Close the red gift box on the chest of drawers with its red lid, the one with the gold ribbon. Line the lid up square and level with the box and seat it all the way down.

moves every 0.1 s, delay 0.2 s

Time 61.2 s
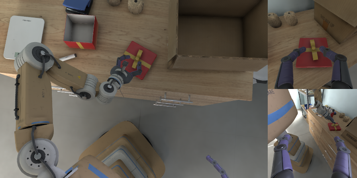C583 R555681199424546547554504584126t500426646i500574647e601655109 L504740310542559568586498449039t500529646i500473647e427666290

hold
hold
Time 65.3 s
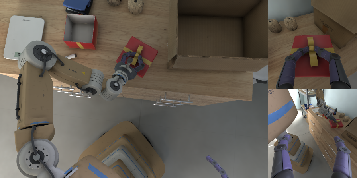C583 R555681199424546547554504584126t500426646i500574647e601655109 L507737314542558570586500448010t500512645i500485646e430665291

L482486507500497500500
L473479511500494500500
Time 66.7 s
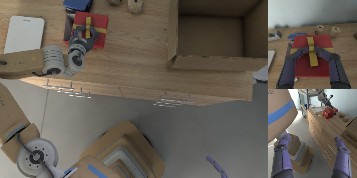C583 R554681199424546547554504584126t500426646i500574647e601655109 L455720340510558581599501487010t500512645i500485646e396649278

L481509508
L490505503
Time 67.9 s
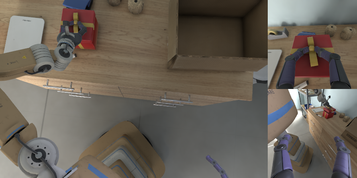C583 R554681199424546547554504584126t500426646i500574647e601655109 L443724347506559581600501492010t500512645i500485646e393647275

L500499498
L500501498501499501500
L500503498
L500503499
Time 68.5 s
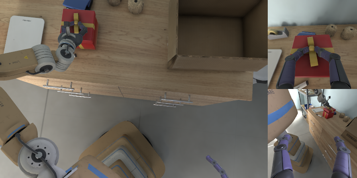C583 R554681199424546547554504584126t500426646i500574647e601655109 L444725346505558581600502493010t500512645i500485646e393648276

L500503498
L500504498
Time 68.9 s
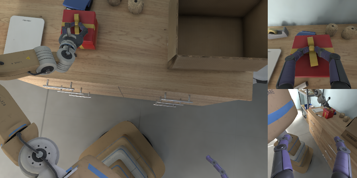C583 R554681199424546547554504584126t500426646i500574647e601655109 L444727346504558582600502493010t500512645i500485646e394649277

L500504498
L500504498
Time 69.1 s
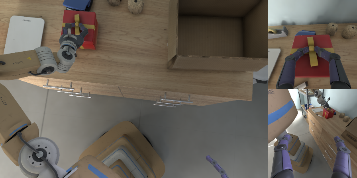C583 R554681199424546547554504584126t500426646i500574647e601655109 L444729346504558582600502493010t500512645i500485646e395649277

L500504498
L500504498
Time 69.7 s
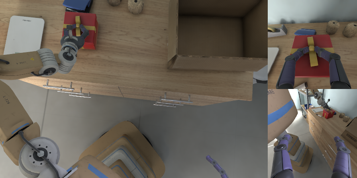C583 R554681199424546547554504584126t500426646i500574647e601655109 L444733346504557582600502493010t500512645i500485646e397651278

L500504499
L500504499
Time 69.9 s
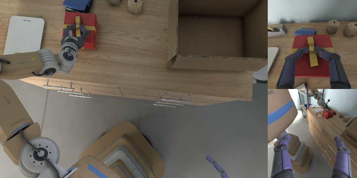C583 R554681199424546547554504584126t500426646i500574647e601655109 L444734346504557582600502493010t500512645i500485646e397651279

L499505498
L500498499
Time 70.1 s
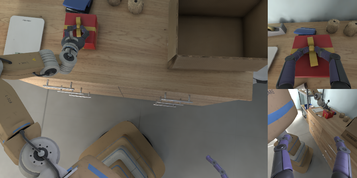C583 R554681199424546547554504584126t500426646i500574647e601655109 L444735347504557582600502493010t500512645i500485646e398652279

L500496499
hold
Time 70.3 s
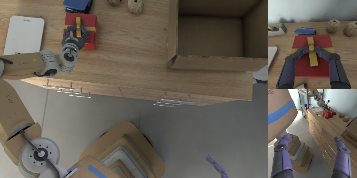C583 R554681199424546547554504584126t500426646i500574647e601655109 L444735346504557582600502493010t500512645i500485646e398652280

hold
hold
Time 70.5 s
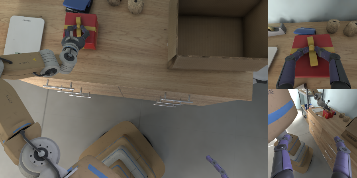C583 R554681199424546547554504584126t500426646i500574647e601655109 L444735347504557582600502493010t500512645i500485646e398652279

hold
Lt500493498i500512496
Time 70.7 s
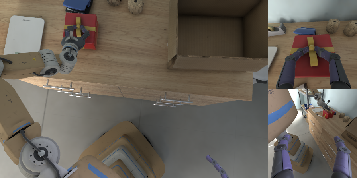C583 R554681199424546547554504584126t500426646i500574647e601655109 L444735347504558582600502493010t500512645i500485646e398652279

Lt500499500i500502500
Lt500502500i500498500
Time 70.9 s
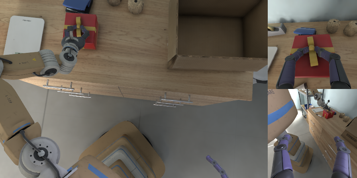C583 R554681199424546547554504584126t500426646i500574647e601655109 L444735346504558582600502493010t500512645i500485646e398652279

Lt500503500i500496500
Lt500509499i500492499
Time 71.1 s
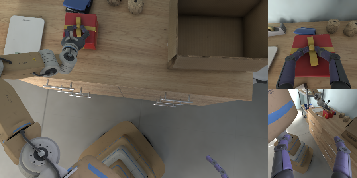C583 R554681199424546547554504584126t500426646i500574647e601655109 L444735347504558582600502493012t500513646i500484646e398652279

Lt500510500i500491500
Li500495500
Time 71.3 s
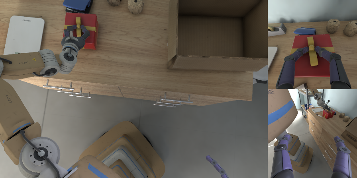C583 R554681199424546547554504584126t500426646i500574647e601655109 L444735347504557582600502493016t500515646i500482646e398652279

hold
Lt500501500
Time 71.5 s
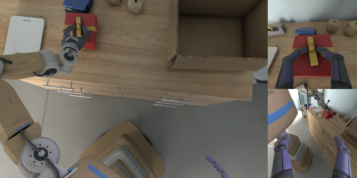C583 R554681199424546547554504584126t500426646i500574647e601655109 L444735347504557582600502493029t500523646i500477646e398652279

hold
Li500500501
hold
Le502499501
hold
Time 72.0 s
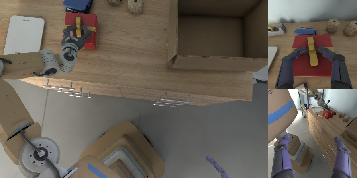C583 R554681199424546547554504584126t500426646i500574647e601655109 L444735347504557582600502493032t500524646i500476646e398652279

Le501500501
Le501501500
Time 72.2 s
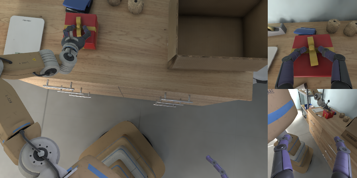C583 R554681199424546547554504584126t500426646i500574647e601655109 L444735347504557582600502493032t500524646i500476647e398652279

Le500500500
Le501500500
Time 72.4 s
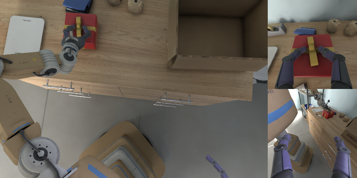C583 R554681199424546547554504584126t500426646i500574647e601655109 L444735347504558582600502493032t500524646i500476647e398652279

Le501500500
Le501501500
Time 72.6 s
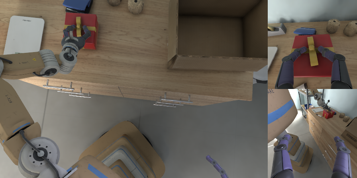C583 R554681199424546547554504584126t500426646i500574647e601655109 L444735347504558582600502493032t500524646i500476647e398652279

Le500501500
Le500499500
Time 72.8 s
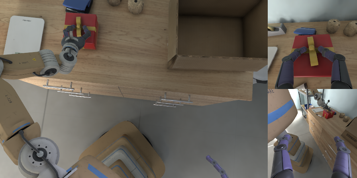C583 R554681199424546547554504584126t500426646i500574647e601655109 L444735346504558582600502493032t500524646i500476647e398652279

Le512487509
hold
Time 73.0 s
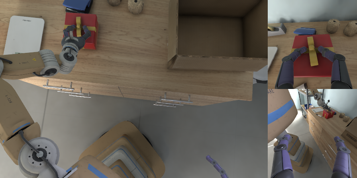C583 R554681199424546547554504584126t500426646i500574647e601655109 L444735347504557582600502493032t500524646i500476647e398652279

Re500499501 Le517485512
L505500497e519485514
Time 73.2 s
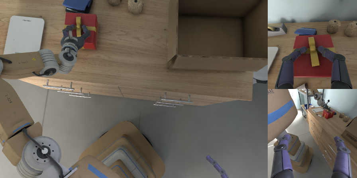C583 R554681199424546547554504584126t500426646i500574647e601655109 L442734347504557582600502494032t500524646i500476647e398651279

Le524484516
Le529481518
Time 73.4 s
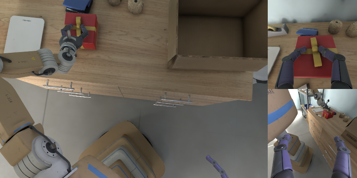C583 R554681199424546547554504584126t500426646i500574647e601655109 L441734347503557582600503495032t500525646i500476647e399649280

Le537481520
L511502493t500507500i500493500e538481518
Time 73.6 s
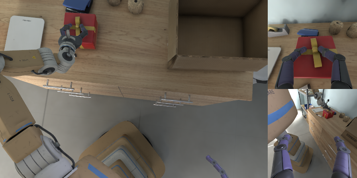C583 R554681199424546547554504584126t500426646i500574647e601655109 L440733348502557582600503495032t500525646i500476647e401646281

L506493491t500519500i500481500e525480509
L500479489t500530500i500470500e513474501
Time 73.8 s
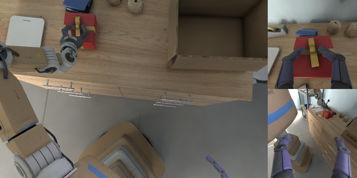C583 R554681199424546547554504584126t500426646i500574647e601655109 L443734347504557582600502493032t500525646i500476647e408642285

L497469482502500500500t500527500i500472500e509468497
L497465476504500500500i500481499
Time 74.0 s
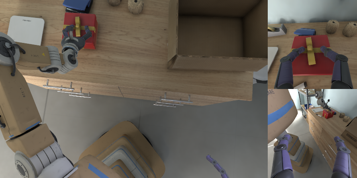C583 R555681199424546547554504584126t500426646i500574647e601655109 L444732345505557582600502493054t500536646i500466647e414638288

L497470475504500500500
L498476476505500500500e517484500
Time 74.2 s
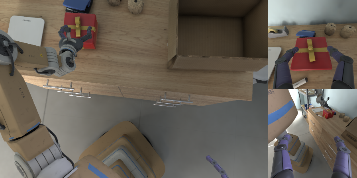C583 R554681199424546547554504584126t500426646i500574647e601655109 L444725341505556583600502493091t500555646i500447648e416630287

L498481478505500500500e519496505
L498485482e515508506
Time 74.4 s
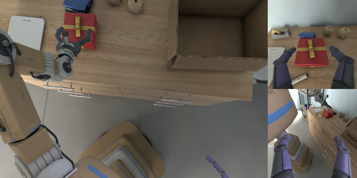C583 R554681199424546547554504584126t500426646i500574647e601655109 L444719336505553584600501493099t500558646i500443647e419624286

L500488486503500500500e509521511
L498491491e502528509
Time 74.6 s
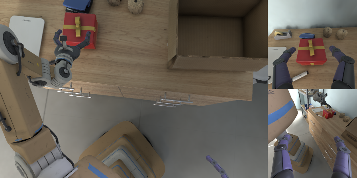C583 R555681199424546547554504584126t500426646i500574647e601655109 L444715332505551586600501493100t500558646i500442647e423622287

L495494496502500501500e499520505
hold
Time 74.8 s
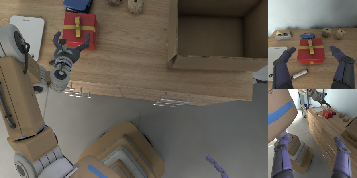C583 R554681199424546547554504584126t500426646i500574647e601655109 L444713329505551586600501493100t500558646i500442647e426626288

hold
hold
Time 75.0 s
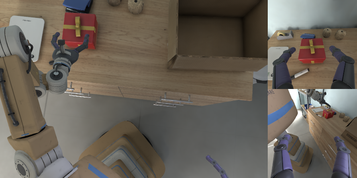C583 R554681199424546547554504584126t500426646i500574647e601655109 L443713329505550586600502493100t500558646i500442647e426630290

hold
hold
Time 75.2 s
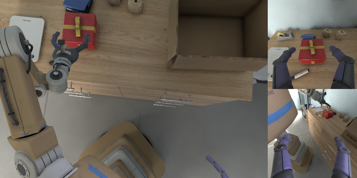C583 R554681199424546547554504584126t500426646i500574647e601655109 L443712329505549587600502493100t500558646i500442647e426630290

hold
hold
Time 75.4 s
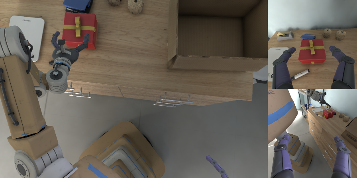C583 R554681199424546547554504584126t500426646i500574647e601655109 L443712329505549587600502493100t500558646i500442647e426630290

hold
hold
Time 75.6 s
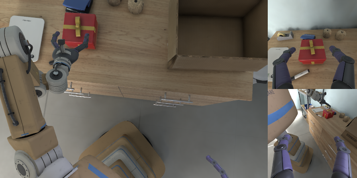C583 R554681199424546547554504584126t500426646i500574647e601655109 L443712329505549587600502493100t500558646i500442647e425630290

hold
hold
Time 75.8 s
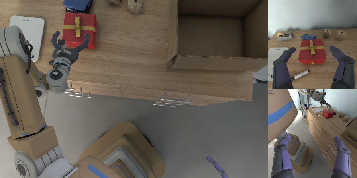C583 R554681199424546547554504584126t500426646i500574647e601655109 L443712329505549587600502493100t500558646i500442647e425630290

hold
hold
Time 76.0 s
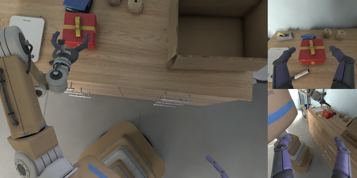C583 R554681199424546547554504584126t500426646i500574647e601655109 L443712329505549587600502493100t500558646i500442647e425630290

done
